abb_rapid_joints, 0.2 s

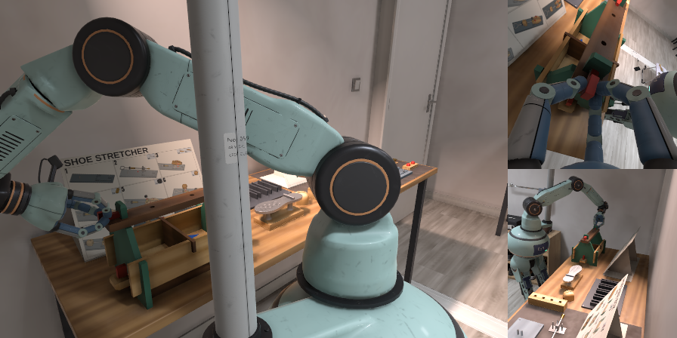R joints -66 54 72 -42 101 -120, 317 372 208, 32 -80 -51, -94 -35 -2, 10, tips 0 -17 147, 7 9 144, -6 9 144. Torso joints 299. Base. Camera -395 312 510, 88 -36 -30, -38 -92 -1
MoveAbsJ [-66.0,54.0,72.0,-42.4,101.1,-120.2], vmax, fine, tool0;
g_MoveTo 9.7;
Set_thumb [0.0,-16.6,147.1];
Set_index [7.2,8.6,143.6];
Set_middle [-6.2,8.8,143.6];
Set_torso [299.0];
Set_base [0.0,0.0,0.0];

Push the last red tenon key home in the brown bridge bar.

g_MoveTo 20.7;
Set_thumb [0.0,-24.6,146.1];
Set_index [15.2,11.6,144.6];
Set_middle [-14.2,11.8,144.6];
Set_base [0.1,0.0,0.0];
